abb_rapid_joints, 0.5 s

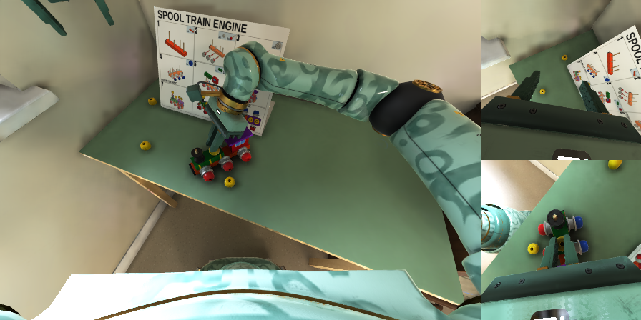R joints 95 14 -82 91 -106 87 -72, 474 74 87, -25 43 -87, 86 50 0, 13. L joints 147 46 -111 98 -126 108 43, 612 304 315, 44 25 -86, 51 -86 1, 78. Torso joints 172. Base. Camera 212 -1 447, 51 -1 -86, -1 -100 0
T_ROB_R: MoveAbsJ [95.1,13.8,-82.3,90.8,-105.5,87.4,-72.3], vmax, fine, tool0;
T_ROB_R: g_MoveTo 13.1;
T_ROB_L: MoveAbsJ [147.2,45.9,-111.1,97.6,-125.9,107.8,43.3], vmax, fine, tool0;
T_ROB_L: g_MoveTo 77.5;
Set_torso [172.2];
Set_base [0.0,0.0,0.0];

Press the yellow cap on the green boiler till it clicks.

T_ROB_R: MoveAbsJ [94.5,13.9,-82.9,90.8,-106.0,86.9,-72.3], vmax, fine, tool0;
T_ROB_L: MoveAbsJ [147.2,45.8,-111.1,97.3,-125.8,107.8,43.1], vmax, fine, tool0;
Set_base [0.1,0.0,0.0];
